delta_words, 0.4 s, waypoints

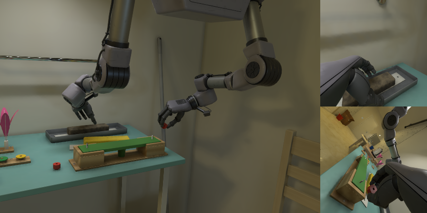R 44 308 1111, -47 87 16, -82 -37 -43, 18, tips 14 31 124, 22 64 125, 5 63 125, -12 43 56, -28 40 50. L -303 334 1236, 38 85 38, 46 18 -87, 61, tips 15 -9 124, 24 -85 126, 5 -85 125, -14 -85 121, -36 -85 110. Base. Camera 431, 1 20 98, 100 -7 0

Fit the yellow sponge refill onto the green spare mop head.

R right 0 tipaway 0 close 15t502517495i499490497m500493497r500500500l500500500 L right 91 down 15 near 110 tipaway 1 cw 13 tipright 1t500501500i500499500m500500500r500499500l500499500 B500500500
